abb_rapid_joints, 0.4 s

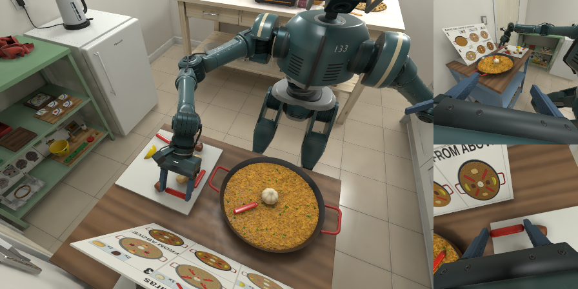R joints 82 36 -78 66 -114 67 30, 689 -269 72, 52 1 -86, 1 -100 0, 74. L joints -21 49 63 128 128 -85 131, 296 321 234, 47 -82 -31, -88 -42 -22, 110. Torso joints 346. Base. Camera 939 -23 664, -60 -27 -76, -40 92 -1
T_ROB_R: MoveAbsJ [82.2,36.3,-77.7,65.9,-113.9,67.1,30.4], vmax, fine, tool0;
T_ROB_R: g_MoveTo 74.4;
T_ROB_L: MoveAbsJ [-21.2,49.4,62.5,127.7,128.4,-84.5,130.9], vmax, fine, tool0;
T_ROB_L: g_MoveTo 110.0;
Set_torso [345.8];
Set_base [0.0,0.0,0.0];

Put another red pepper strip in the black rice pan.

T_ROB_R: MoveAbsJ [82.8,36.4,-77.5,66.4,-113.7,67.8,30.7], vmax, fine, tool0;
T_ROB_R: g_MoveTo 70.6;
Set_base [0.0,-0.2,0.0];
